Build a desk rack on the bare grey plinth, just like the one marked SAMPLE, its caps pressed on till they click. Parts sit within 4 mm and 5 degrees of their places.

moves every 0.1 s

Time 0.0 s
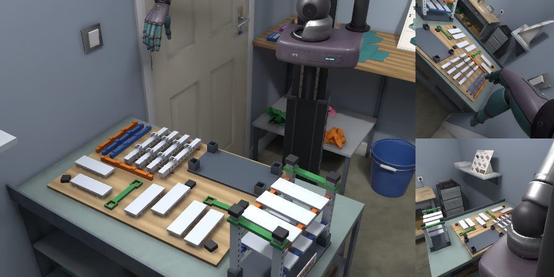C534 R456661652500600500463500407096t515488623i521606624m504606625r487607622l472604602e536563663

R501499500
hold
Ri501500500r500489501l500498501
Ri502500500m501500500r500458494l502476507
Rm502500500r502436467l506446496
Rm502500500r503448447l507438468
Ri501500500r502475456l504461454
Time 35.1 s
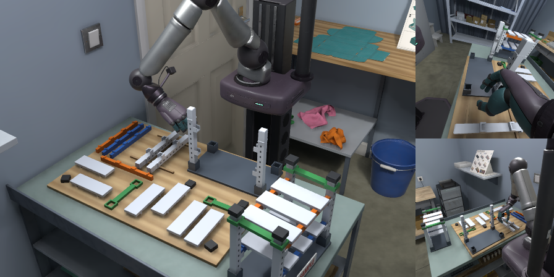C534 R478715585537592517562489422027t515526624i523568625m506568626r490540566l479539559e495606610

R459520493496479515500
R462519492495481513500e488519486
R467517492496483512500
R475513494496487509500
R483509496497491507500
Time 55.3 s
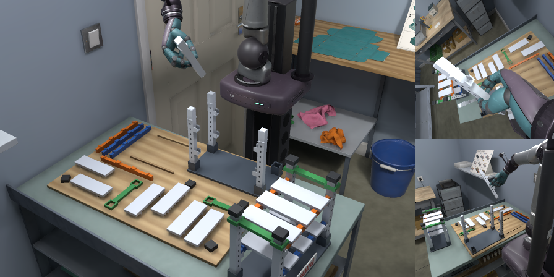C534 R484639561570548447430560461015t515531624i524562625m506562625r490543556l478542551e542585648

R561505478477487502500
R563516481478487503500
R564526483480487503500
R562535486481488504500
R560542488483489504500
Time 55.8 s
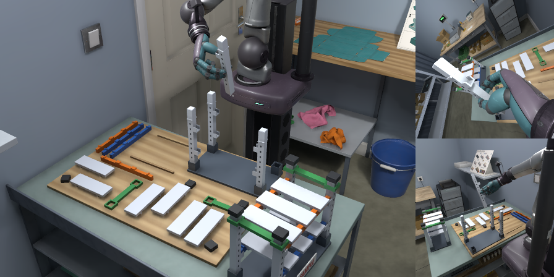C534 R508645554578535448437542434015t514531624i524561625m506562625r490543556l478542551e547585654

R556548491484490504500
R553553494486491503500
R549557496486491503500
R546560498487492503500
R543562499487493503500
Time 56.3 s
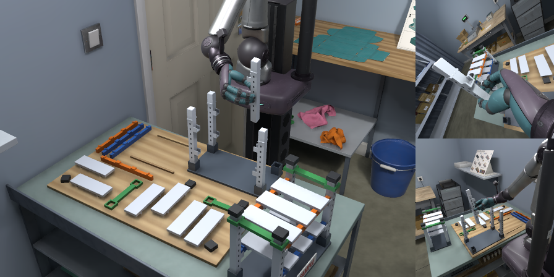C534 R529665551583528453446526420015t514531624i524561625m506562625r490543556l478542551e541585648

R539564501488494503500
R536566502488495502500
R533566504488495502500
R529562504489496502500
R525555504490497502500
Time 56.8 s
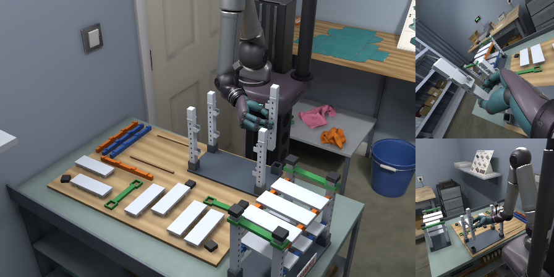C534 R545692551587522456453510413015t514531624i524561625m506562625r490543556l478542551e520592617

R519542504493498502500
R513529504495498501500
R508517503
R505509502
Rt503515496
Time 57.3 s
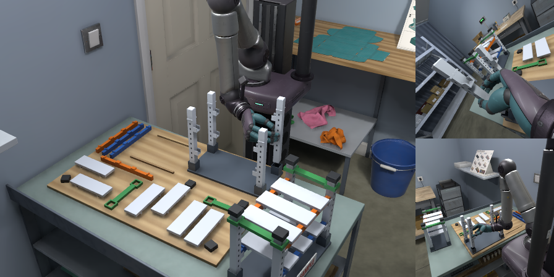C534 R549701552587521456454505411015t514531624i524561625m506562625r490543556l478542551e510605599

hold
hold
hold
R499502501500502500500
R500506501501504500500
R500510502501505500500e492511491
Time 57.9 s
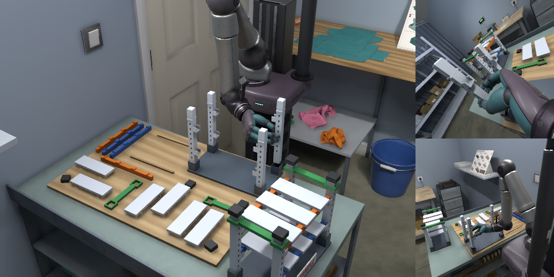C534 R549702552587521455453505412015t515531624i524561625m506562625r490543556l478542551e509607597

R500513502
R500517502
R500521501
R500522501
R500520502
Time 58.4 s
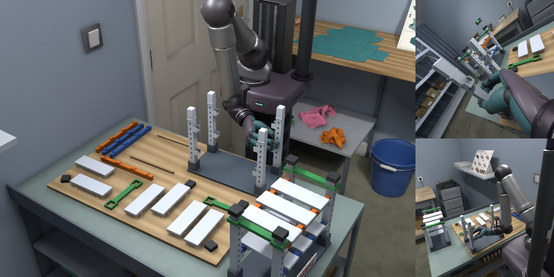C534 R549709552585521452450506413015t515531624i524561625m506562625r490543556l478542551e505614591

R500514502
R500508502
hold
hold
hold
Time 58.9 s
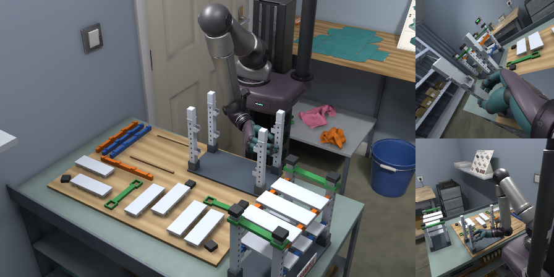C534 R549713552585521452450505413016t515531624i523561625m506562625r490543556l478542551e503619588

Rt501512497i498494498m500494498
Rt500504499i499498499m500498499
Rt500499500i500501500m500501500
Rt500497500i501503500m500503500
Rt500495500i501505500m500505500
R500500501t500492500i500509500m500508500r500498504l500498504
Rt500494500i500507500r500499503l500499503
Rt500497500r500498507l501498506
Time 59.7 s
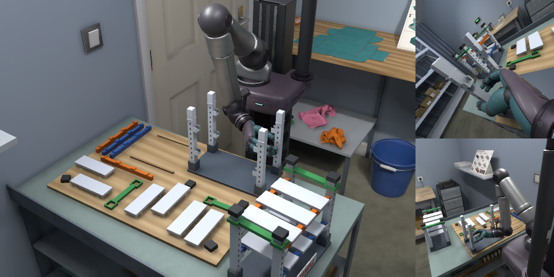C534 R549713552585521452450506413032t515523624i524570625m506570625r490541559l478540553e503619588

R499499502
R492497506r500500504l500500503
R484495512t500506500i500496500m500495500r500500504l500500503
R475492523500498501500
R471491535499494502500i500496500r500499502
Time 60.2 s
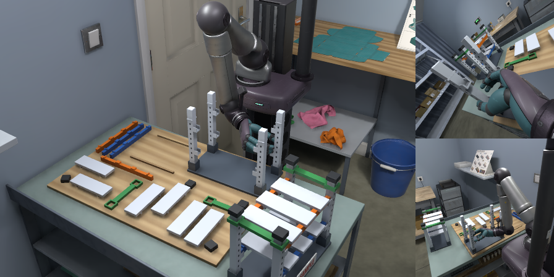C534 R546712554585522453451506413027t515526624i524568625m506568625r490541566l478539559e501618590

R474490550499488504500t500504500i500496500m500496500
R480491562498483506500i499499500m500499500
R485491570498479507500t501508498i499497499m500496499r500500498l501500499
R486491573498477509500t500502500i500499500m500499500r499500500l501500500e491487525
R482491573498476511500t500507498i500496499m500496499r500500498l500500499e495485526
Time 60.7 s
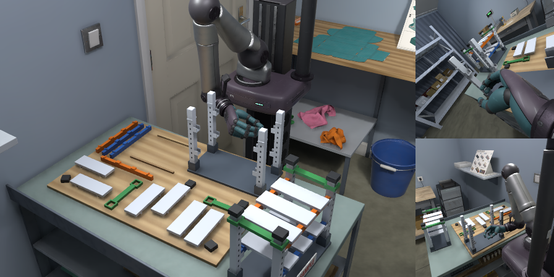C534 R537709577591528470469500405015t516533623i523564625m506563625r490540565l479539559e495613600

R478492571497476512500t500499500i500501500m500500501r500500501l500500501e498484524
R471492567497476514500t500497501i500500501
R466493561497477515500
R460494554497477516500m500501500
R456495547497478517500
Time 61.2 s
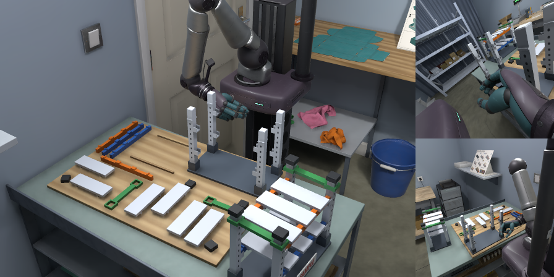C534 R526707602590544496498494400018t515531625i524564626m506563626r490540566l479539560e495606610

R451496540497479518500e507489513
R448497533497480519500e506492508
R445499525497480519500
R443500518497480519500
R441502512497480519500
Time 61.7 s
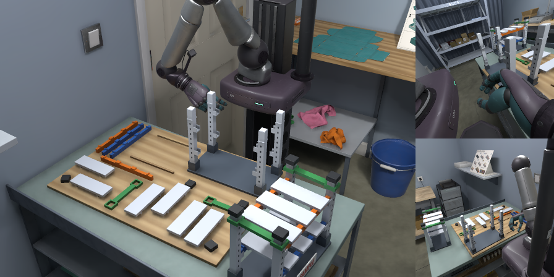C534 R508707614577562514524492403018t515530625i524564626m506564625r490540566l479539560e497603614

R439503508497481519500
R438505503497481519500
R437506499496481520500e493508494
R436509495496481519500e490512491
R434510492495481519500e487515490
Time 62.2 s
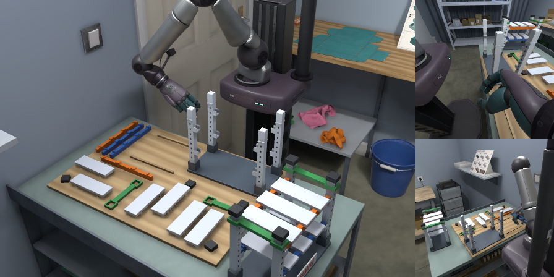C534 R483709616554580527549497413018t515530625i524564626m506564625r490540566l479539560e495605613

R432513490495481518500
R431515489494481518500
R431517488494481517500
R431519487493481517500
R431521487492482515500
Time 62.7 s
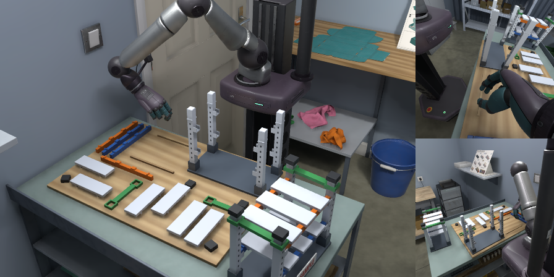C534 R453716611523592531571506429018t515530625i524564626m506564625r490540566l479539560e487613610

R432522488491483514500e470533497
R437521489491485512500
R445519491492487511500
R458515493494490508500
R471511496496493506500
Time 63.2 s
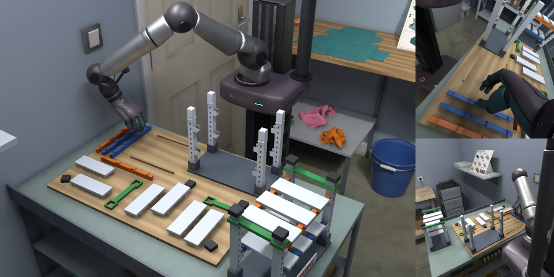C534 R430723607505597524581510443018t515530625i524564626m506564625r490540566l479539560e476625610

R483506498497495504500
R491503499
hold
hold
hold
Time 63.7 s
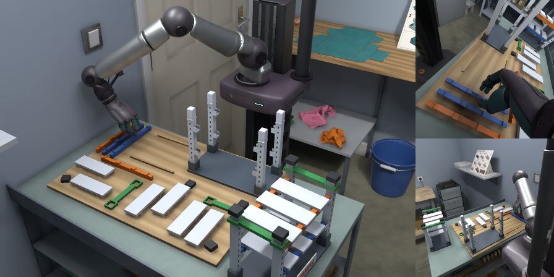C534 R424726606499598521584512447018t515530625i524564626m506564625r490540566l479539560e474627610

hold
hold
hold
R502499500
hold
hold
R502499500
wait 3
R501507501
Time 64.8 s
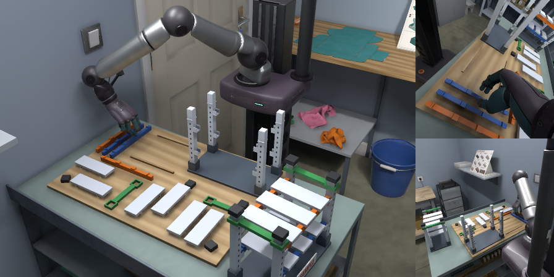C534 R424726605499598521584512447018t515530625i524564626m506564625r490540566l479539560e474627610

R501515501
R501523500
R501525500
R501524500
R501521501
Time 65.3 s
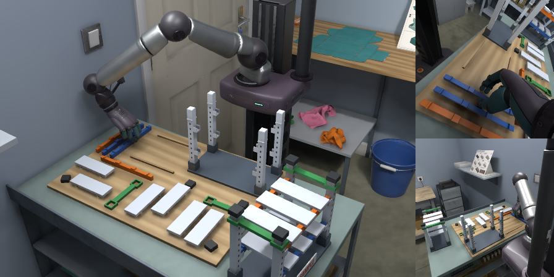C534 R424734605499598521584512447018t515530625i524564626m506564625r490540566l479539560e472631610

R501514501
hold
hold
hold
Rt500506500i500494500m500495500
hold
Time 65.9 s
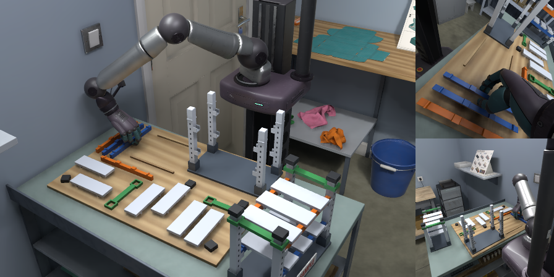C534 R424737606499598521584512447017t515531625i524563626m506563625r490540566l479539560e471633610

Rt500506500i500494500m500495500
Rm500495500
Rt500504499i500497499m500499499
Rt500509497i499495498m500497498r500500498l500500499
Rt501514495i499494497m500496497r500500497l500500497
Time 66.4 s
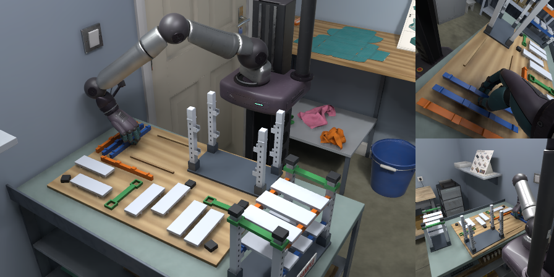C534 R424737606499598521584512447009t515535625i524558626m506559625r490540566l479539560e471633610

Rt501514495i498493497m500494497l501500497
R501498500t501514495i499492497r500500497
R501491500r500500497l501501498e504497496
R502482497500501500500l501500498
R504472489500505500500i498492498r500500497l500500498
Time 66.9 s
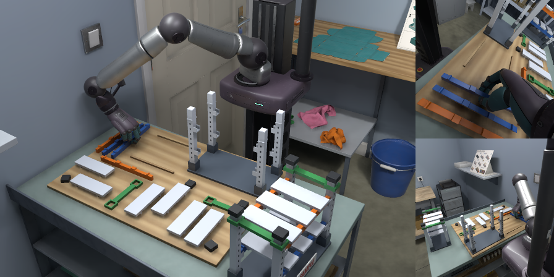C534 R424735605499598521584512447007t515536624i525558625m507559625r490540561l479540556e472632609

R507466478499509501500t502513496m499493497r500500497l500500498
R512470463498515501500
R515477450497520501500r500501497l500501498
R519482441497523500500
R520484439497525500500e523483486
